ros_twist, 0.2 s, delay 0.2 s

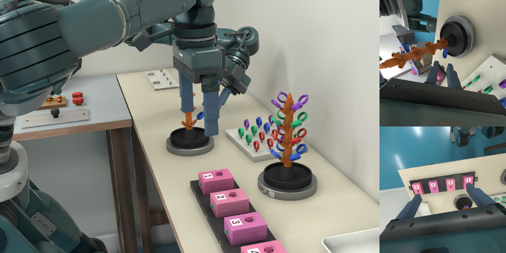R 315 -362 227, 0 0 -100, 0 100 0, 110. L 471 -2 106, -66 -42 -62, 70 -5 -71, 21. Base. Camera 73 -1092 515, 27 89 -37, 95 -31 -5

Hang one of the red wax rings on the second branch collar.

right_twist: {linear: {x: 0.000, y: 0.000, z: 0.000}, angular: {x: 0.00, y: 0.00, z: 0.00}}
right_gripper: {position: 0.110}
left_twist: {linear: {x: 0.088, y: -0.119, z: 0.003}, angular: {x: -0.16, y: -0.67, z: 0.14}}
left_gripper: {position: 0.021}
cmd_vel: {linear: {x: 0.000, y: 0.000}, angular: {z: 0.00}}
